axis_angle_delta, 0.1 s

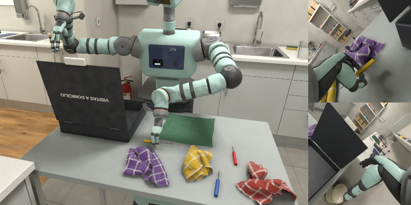R 348 -439 367, 0 0 -100, 100 0 0, 81, tips 13 -10 103, 18 89 104, 3 90 105. L 509 26 19, 0 -1 -100, -100 -6 0, 3, tips 14 -27 90, 15 -48 91, 6 -38 54. Base. Camera 1305 180 598, -88 -18 -43, -20 98 1

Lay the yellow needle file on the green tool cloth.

right position: 0.0 0.0 0.0; rotation: -0.72 -0.70 0.00 0.1
left position: 0.0 0.1 0.7; rotation: 0.90 0.10 0.43 0.1; gripper: 0.0; thumb: 0.0 -0.3 -0.1; index: 0.1 0.3 -0.1; middle: 0.0 0.0 0.0
